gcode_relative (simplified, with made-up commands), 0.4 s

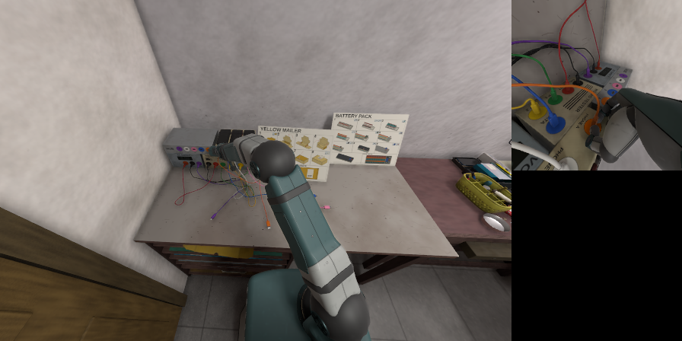R 719 388 152, 83 -16 -53, 10 98 -14, 1, tips 18 35 106, 18 58 108, 6 45 62. Base. Camera 19 178 756, 68 3 -74, 4 -100 0

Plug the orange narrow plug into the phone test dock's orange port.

G91 G1 X1.3 Y-2.6 Z-2.5 A0.0 B0.0 C0.0 S0.0
